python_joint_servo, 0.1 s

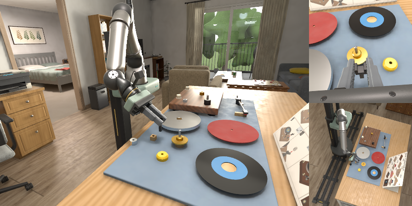R joints 65 48 -1 91 83 48 52, 455 -528 99, 82 -3 -57, -4 -100 0, 19. Torso joints 527. Base. Camera 665 -998 343, -42 85 -33, 90 43 -4
arm.servo_j([1.139, 0.833, -0.017, 1.596, 1.445, 0.845, 0.909])
arm.gripper.move(0.019)
torso.move(0.527)
base.move(0.000, 0.000, 0.000)

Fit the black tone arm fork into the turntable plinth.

arm.servo_j([1.138, 0.824, -0.019, 1.597, 1.438, 0.849, 0.921])
arm.gripper.move(0.000)
